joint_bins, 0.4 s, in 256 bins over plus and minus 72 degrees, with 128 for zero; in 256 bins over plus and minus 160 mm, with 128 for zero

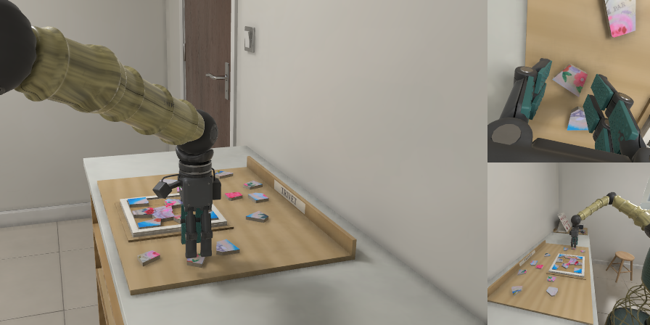R joints 136 55 33 117 -74 -65 -127, 642 -342 860, 0 0 -100, 12 99 0, 55. Torso joints 531. Camera 365 -1326 1342, 34 89 -29, 94 -35 2

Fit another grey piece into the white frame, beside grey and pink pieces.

126 127 127 128 127 130 129 124 128
